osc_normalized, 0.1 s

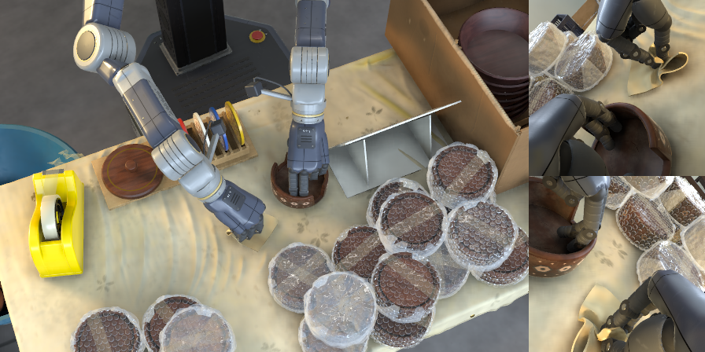R 709 -234 15, 0 0 -100, 77 63 0, 0, tips 15 34 124, 23 45 124, 6 46 124, -10 40 60, -21 39 55. L 667 -97 24, 1 0 -100, -87 50 -1, 42, tips 15 -22 124, 21 -87 126, 4 -70 125, -10 -37 59, -21 -37 55. Camera 1363 -508 1408, -46 22 -86, 46 89 -2

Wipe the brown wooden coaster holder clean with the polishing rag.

[-0.033, 0.029, 0.087, 0.021, -0.021, 0.000, 1.00, 0.000, 0.000, 0.000, 0.000, 0.000, 0.000, -0.001, -0.007, -0.004, 0.000, 0.000, 0.000, -0.004, 0.000, -0.010, -0.067, 0.014, -0.001, 0.000, 0.000, -0.041, -0.43, 0.000, 0.000, 0.000, 0.000, 0.000, 0.000, 0.000, 0.000, 0.000, 0.000, 0.000, 0.000, 0.000, 0.000, 0.000]
